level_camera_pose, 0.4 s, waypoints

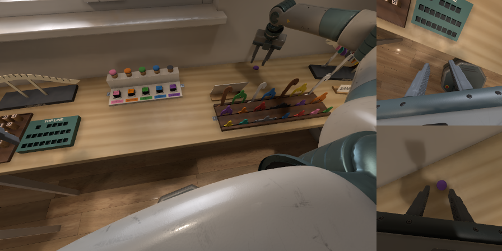R 389 492 723, 10 97 24, 92 0 -39, 50. L -510 360 156, 0 100 0, 77 0 63, 50. Base. Camera 547, 0 85 53, 100 0 0
R597623431510597524592500461050 L373590289500600500577500563050 B500500500

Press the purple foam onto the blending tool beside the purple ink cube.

R601626434511595528593500464050
